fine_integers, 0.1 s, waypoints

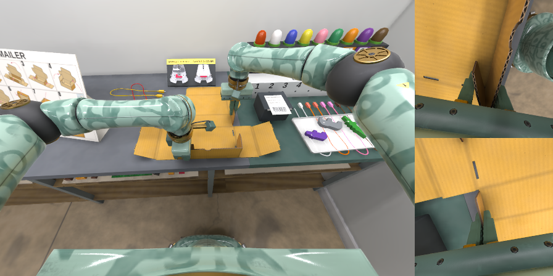R 618 -108 46, -8 -1 -100, -3 100 0, 2. L 428 73 28, 5 0 -100, -100 -2 -5, 27. Base. Head 0 54. Camera 179 0 469, 58 0 -81, 0 -100 0
61832,-10801,4587,413,-30568,87,206,42782,7312,2847,-22149,21776,-570,2726,0,0,0,-11,9496

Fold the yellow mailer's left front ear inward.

61784,-10741,4502,276,-30528,32,25,44775,8402,2883,-22076,21807,-723,6026,16,4,7,-75,9485
